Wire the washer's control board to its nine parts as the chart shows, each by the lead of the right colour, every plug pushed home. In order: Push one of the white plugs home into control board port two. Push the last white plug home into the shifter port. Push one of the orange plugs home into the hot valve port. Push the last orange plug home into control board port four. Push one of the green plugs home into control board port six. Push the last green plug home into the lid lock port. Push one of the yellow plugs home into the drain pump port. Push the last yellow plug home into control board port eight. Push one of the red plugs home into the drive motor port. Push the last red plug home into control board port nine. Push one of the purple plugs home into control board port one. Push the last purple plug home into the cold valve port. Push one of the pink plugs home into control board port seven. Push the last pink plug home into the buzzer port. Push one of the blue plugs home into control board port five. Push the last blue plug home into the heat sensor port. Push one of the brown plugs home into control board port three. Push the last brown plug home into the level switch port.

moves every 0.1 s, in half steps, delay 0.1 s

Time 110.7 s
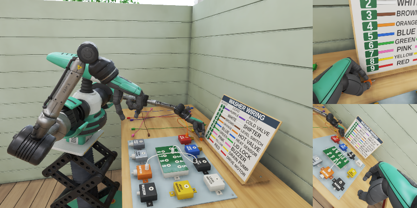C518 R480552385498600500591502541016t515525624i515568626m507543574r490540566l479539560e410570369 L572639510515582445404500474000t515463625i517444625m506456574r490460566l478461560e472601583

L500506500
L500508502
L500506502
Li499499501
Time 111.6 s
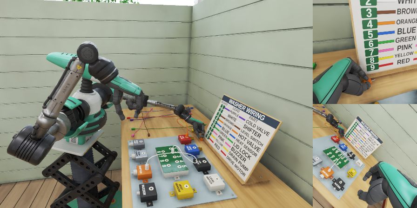C518 R480552385499600500591502541016t515525624i515568626m507543574r490540566l479539560e410570369 L572640510516582445404501474000t515463625i516444625m506456574r490460566l478461560e472601583

Li499498500
hold
L500504500
L500504502
L494504507i499498501
L491504513
L489504516i499498501
L488504518
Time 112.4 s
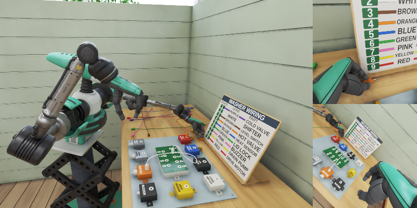C518 R480552385499600500591501541016t515525624i515568626m507543574r490540566l479539560e410570369 L571640511516582445404501474000t515463625i516443626m506456574r490460566l478461560e471601585

L488506520
L489506516500502502500
L489504516i500500499
L489500514i500501499
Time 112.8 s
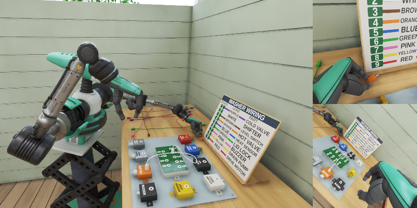C518 R480552385498600500591502541016t515525624i515568626m507543574r490540566l479539560e410570369 L569641515515582445403500474000t515463625i516442626m506456574r490460566l478461560e469601589

L487498516i500501499
L489496514i500501500
L494490509
L499486504
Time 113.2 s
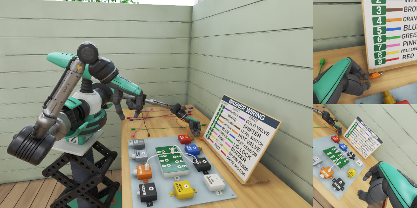C518 R480552385499600500591502541016t515525624i515568626m507543574r490540566l479539560e410570369 L566641518515582444403500474000t515463625i516443626m506456574r490460566l478461560e467601592

L500482500
L500482500
L500484500
L498490500
